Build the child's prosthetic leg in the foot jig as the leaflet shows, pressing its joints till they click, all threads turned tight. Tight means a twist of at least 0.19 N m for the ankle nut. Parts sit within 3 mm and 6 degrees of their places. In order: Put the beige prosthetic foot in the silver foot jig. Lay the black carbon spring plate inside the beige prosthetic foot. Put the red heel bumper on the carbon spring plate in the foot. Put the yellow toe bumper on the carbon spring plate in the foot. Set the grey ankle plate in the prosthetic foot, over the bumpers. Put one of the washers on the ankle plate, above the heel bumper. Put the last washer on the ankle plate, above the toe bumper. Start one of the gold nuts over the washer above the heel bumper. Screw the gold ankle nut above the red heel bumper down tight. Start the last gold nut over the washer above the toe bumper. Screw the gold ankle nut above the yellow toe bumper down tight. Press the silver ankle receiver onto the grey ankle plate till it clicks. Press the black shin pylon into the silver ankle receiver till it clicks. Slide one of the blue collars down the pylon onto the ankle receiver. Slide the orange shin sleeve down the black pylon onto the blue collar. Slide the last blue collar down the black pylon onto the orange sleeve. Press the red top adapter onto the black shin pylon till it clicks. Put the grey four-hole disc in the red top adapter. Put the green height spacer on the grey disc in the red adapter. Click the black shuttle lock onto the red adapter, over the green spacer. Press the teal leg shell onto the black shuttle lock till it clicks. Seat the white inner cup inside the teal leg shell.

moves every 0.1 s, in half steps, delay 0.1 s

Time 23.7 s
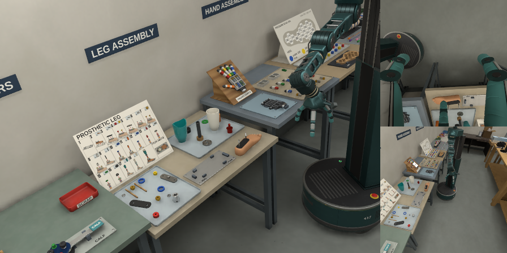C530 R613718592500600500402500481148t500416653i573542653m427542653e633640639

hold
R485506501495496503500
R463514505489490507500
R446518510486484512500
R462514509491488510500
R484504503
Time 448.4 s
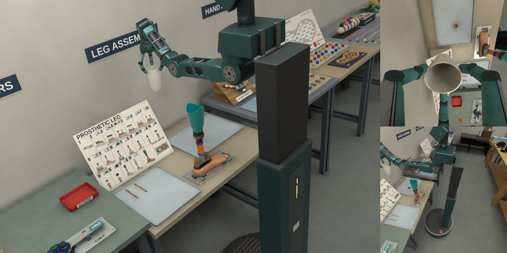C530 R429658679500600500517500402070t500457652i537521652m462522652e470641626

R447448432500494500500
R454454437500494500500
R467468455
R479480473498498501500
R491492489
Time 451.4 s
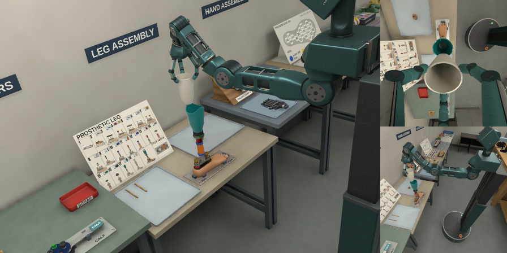C530 R477648605500600500522500402070t500456652i537521652m462522652e522632558

Ri488491497m513491497
Ri488491497m513491497
Ri487491497m513491497
Ri487491497m513491497
Ri488491497m513491497
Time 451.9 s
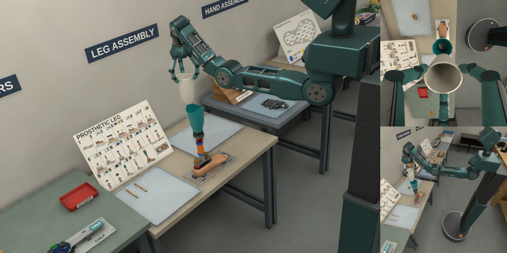C530 R477647605500600500522500402070t500456652i537521652m462522652e522632558

Ri488491497m513491497
R502508499i488491497m513491497
R500518500i488491497m513491497
R497522502i488491497m513491497
R497522502i488491497m513491497
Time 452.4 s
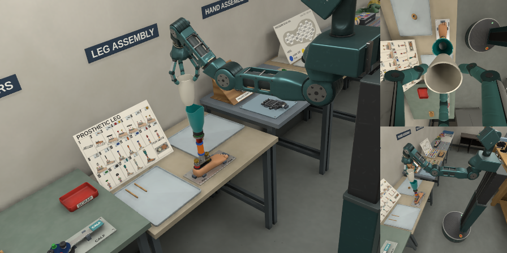C530 R477650605500600500522500402070t500457652i537521652m462522652e522635558

R498514501i488491497m513491497
Ri488491497m513491497
Ri488491497m513491497
Ri488491497m512491497
Ri488491497m512491497
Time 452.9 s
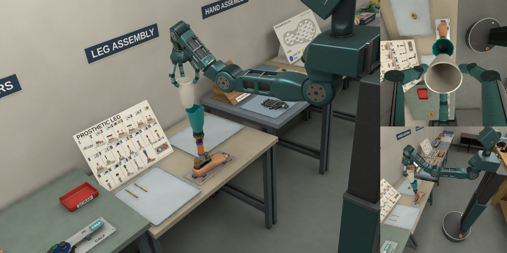C530 R477652605500600500522500402070t500457652i537521652m462522652e522636558

Ri488491497m512491497
Ri488491497m513491497
Ri488491497m512491497
R501498502i488491497m512491497
R510500510i488491497m512491497
R520504520i488491497m512491497
R528508526i488491497m512491497
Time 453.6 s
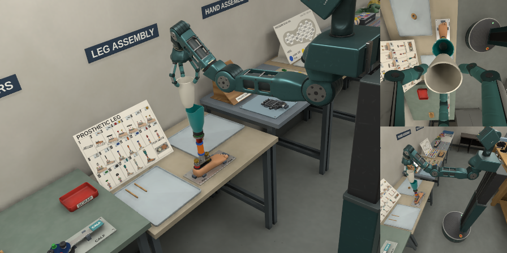C530 R478652607500600500522500402070t500457652i537521652m462522652e524637560

R529512528499504498500i488491497m512491497
R519528518502512499500i488491497m512490497
R508548507502522499500i488491497m512490497
R500562500500530500500i488491497m512490497
R497570500500532500500i488491497m512490497
